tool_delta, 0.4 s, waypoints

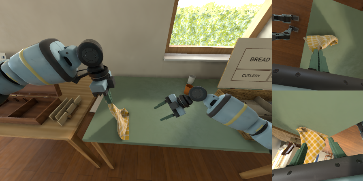R 131 420 316, -75 67 -1, 40 43 -81, 60. L -120 293 292, 9 100 -1, 0 1 100, 1. Base. Head 3 39. Camera 541, 0 63 78, 100 0 0

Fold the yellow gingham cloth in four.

R488504496509481521500 L494503456501496501499
